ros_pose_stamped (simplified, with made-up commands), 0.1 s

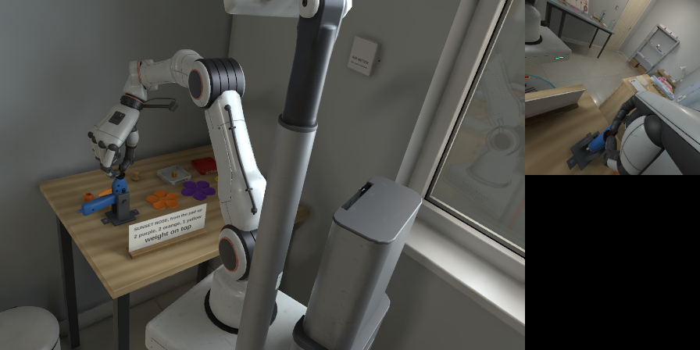R 585 -85 156, 1 1 -100, -19 98 1, 1, tips 25 50 153, 27 81 156, 9 64 89, -15 61 79, -31 60 72. Base. Camera -293 641 859, 42 -75 -50, -81 -56 16
pose: {position: {x: 0.5847, y: -0.0846, z: 0.1557}, orientation: {x: -0.094, y: 0.996, z: 0.004, w: 0.005}}
gripper: {position: 0.0009}
thumb: {thumb_x: 0.0250, thumb_y: 0.0504, thumb_z: 0.1535}
index: {index_x: 0.0271, index_y: 0.0811, index_z: 0.1565}
middle: {middle_x: 0.0091, middle_y: 0.0641, middle_z: 0.0886}
ring: {ring_x: -0.0147, ring_y: 0.0609, ring_z: 0.0792}
little: {little_x: -0.0313, little_y: 0.0596, little_z: 0.0719}
base: {forward: 0.0000, left: 0.0000, turn_left: 0.000}

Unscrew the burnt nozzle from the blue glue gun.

pose: {position: {x: 0.5834, y: -0.0851, z: 0.1543}, orientation: {x: -0.088, y: 0.996, z: 0.006, w: 0.001}}
gripper: {position: 0.0001}
thumb: {thumb_x: 0.0254, thumb_y: 0.0524, thumb_z: 0.1530}
index: {index_x: 0.0275, index_y: 0.0786, index_z: 0.1555}
middle: {middle_x: 0.0091, middle_y: 0.0641, middle_z: 0.0885}
ring: {ring_x: -0.0142, ring_y: 0.0606, ring_z: 0.0795}
little: {little_x: -0.0307, little_y: 0.0596, little_z: 0.0719}
base: {forward: -0.0001, left: 0.0001, turn_left: 0.000}
